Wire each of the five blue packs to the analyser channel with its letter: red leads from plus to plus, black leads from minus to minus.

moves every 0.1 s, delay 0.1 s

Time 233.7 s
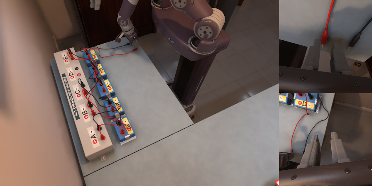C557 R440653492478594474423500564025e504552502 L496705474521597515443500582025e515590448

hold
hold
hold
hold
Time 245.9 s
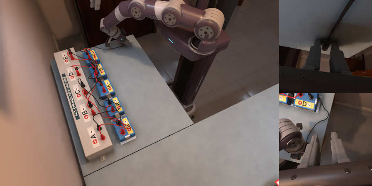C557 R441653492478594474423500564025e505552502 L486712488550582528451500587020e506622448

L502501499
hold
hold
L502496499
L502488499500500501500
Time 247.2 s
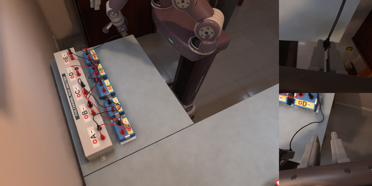C557 R441653492479594474423500564025e505552502 L479683477511593534454474585012e515581440

L475468462496500520500
L473472460495500521500
L472476458493500521500
L471479456492499521500
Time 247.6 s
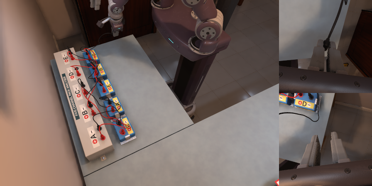C557 R440653492478594474423500564025e504552502 L468670460481594529463466587012e524566430

L468483454490499521500
L467488453488499521500
L466493453486500522500
L467497454484499523500
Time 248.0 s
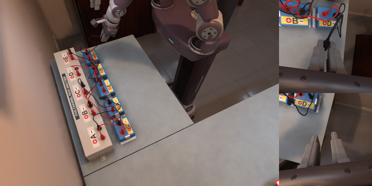C557 R440653492478594474423500564025e504552502 L454663440453587514472470591012e527562423

L471503461484499521500
L476508467484498518500
L481511476484498516500
L486513484485498514500
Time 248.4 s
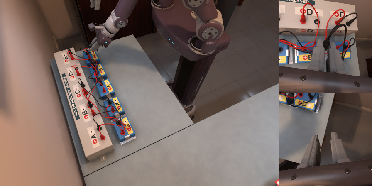C557 R440653492478594474423500564025e505552502 L442665424430571494477486596012e522566421

L491514491487498511500
L494512494490498509500
L498507497494499505500
hold
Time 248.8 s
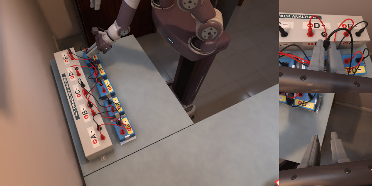C557 R440653492478594474423500564025e505552502 L438671420421558480475500597012e516576425

L501500500
hold
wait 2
L483499499
L464499499
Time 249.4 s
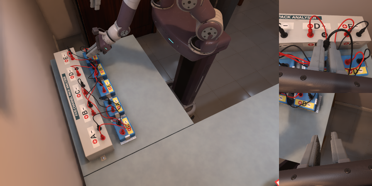C557 R440653492478594474423500564025e505552502 L437671420421558480475500597012e515577426

L456502499
L459507500500500501500
L472515500
L487521500
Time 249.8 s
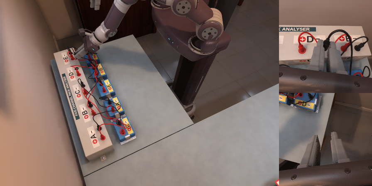C557 R440653492478594474423500564025e505552502 L420673420421558479475501597012e508586425

L496520500
L500517500
L501511500
L502506499
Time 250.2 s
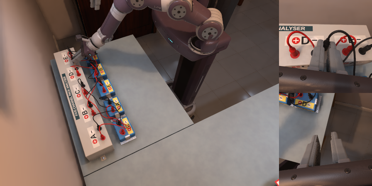C557 R441653492478594474423500564025e505552502 L416682420421558479475500597012e505595425

L504502495
L506500490
L507498489
L506498490
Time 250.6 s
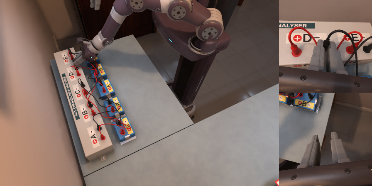C557 R440653492478594474423500564025e505552502 L417684418421557480475500597012e504596424

L505500494
hold
L501498499
hold
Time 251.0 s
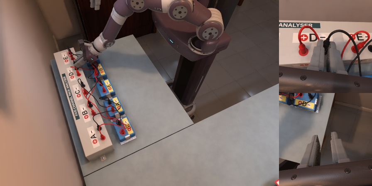C557 R440653492478594474423500564025e505552502 L418684415421557480475500597012e505595422

hold
L501499500
L501500500
L501502500
L501504500
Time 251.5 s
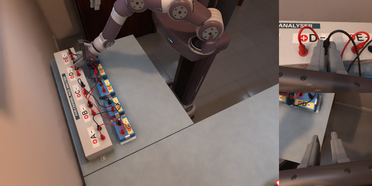C557 R440653492478594474423500564025e505552502 L418684415421557480475500597012e505595422

L501507500
L502509500
L502511499
L502515499
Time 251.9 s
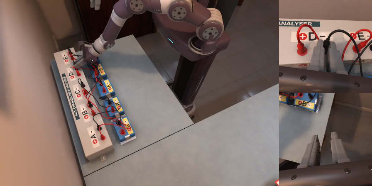C557 R441653492478594474423500564025e505552502 L418687415420557479475500597012e504598422

L502516499
L502518499
hold
hold
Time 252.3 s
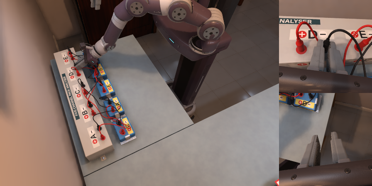C557 R441653492478594474423500564025e504552502 L418689415419555479475500597012e503601422

L502507499
L502501500
L502500500
L502500500501501499514
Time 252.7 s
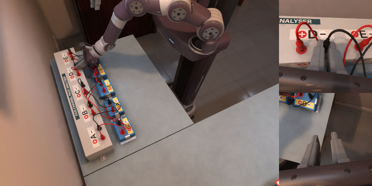C557 R440653492478594474423500564025e504552502 L418689415420556479475501597012e503600422

hold
hold
hold
L503499500
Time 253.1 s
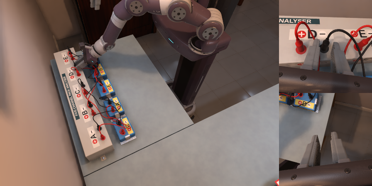C557 R441653492478594474423500564025e505552502 L418689415420557480476500597026e503599422

L511493501
L518486503
L522477505
L524473505
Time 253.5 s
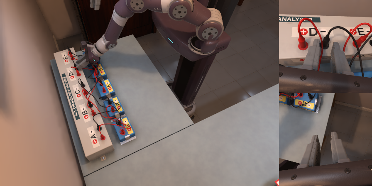C557 R440653492479594474423500564025e505552502 L421686416420557480476500597026e505595423

L521474505
L516479503
L509488501
hold
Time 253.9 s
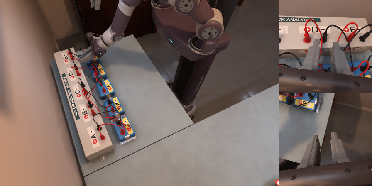C557 R441653492478594474423500564025e505552502 L430676419420557480476500597026e511583424

L501498499
hold
L502498499499499499500
L505498496496496493500
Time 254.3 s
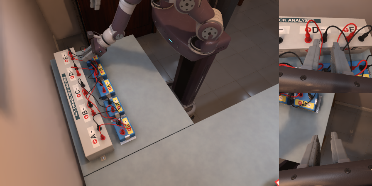C557 R440653492478594474423500564025e505552502 L431675418421557480476500597026e512582424

L510497492493494487500
L520497485493493483500
L531497478494493480500
L539498471497495480500
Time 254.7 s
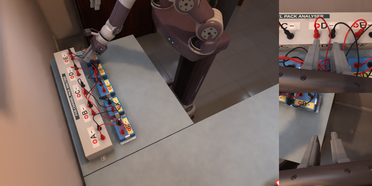C557 R440653492478594474423500564025e505552502 L435674415433568469470512594026e513578425

L545500466499496482500
L548501463501497484500
L547501464503498486500
L546501464504498488500
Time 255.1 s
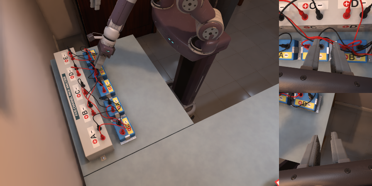C557 R441653492478594474423500564025e505552502 L453674402456583465469522592026e518569418

L546502465504499490500
L546502465505500491500
L546503465506500492500
L546503465506500494500
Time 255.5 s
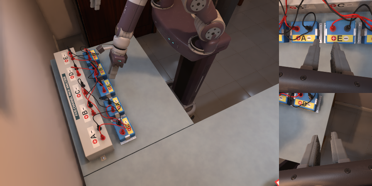C557 R440653492478594474423500564025e505552502 L472675387469591471472520594026e524563407

L546503466506500496500
L545503467507500498500
L543504468508501499500
L537504474507501500500
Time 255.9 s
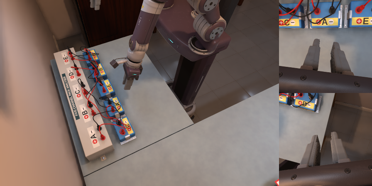C557 R440653492479594474423500564025e504552502 L491676372474595481474512596026e534559394

L530503479505501502500
L521502486504501504500
L514502491503500505500
L508501495502500504500
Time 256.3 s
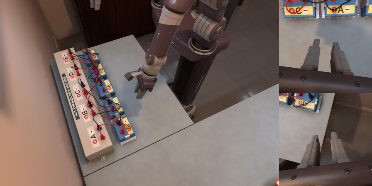C557 R441653492478594474423500564025e504552502 L503677362470595490476502597026e545560386

hold
hold
hold
hold
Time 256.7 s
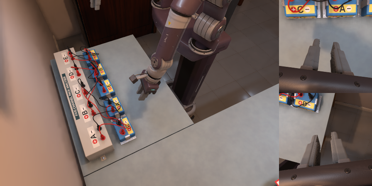C557 R441653492478594474423500564025e504552502 L505678360466594492476500597026e548562386

hold
hold
hold
hold
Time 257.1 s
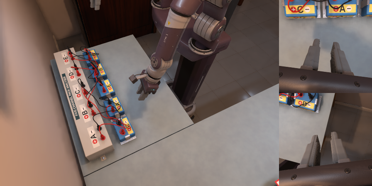C557 R441653492478594474423500564025e504552502 L505678360467594492476500597026e548562386

hold
hold
hold
hold
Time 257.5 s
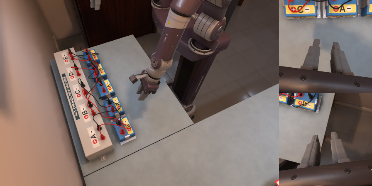C557 R441653492478594474423500564025e504552502 L505678360467594492476500597026e548562386

done
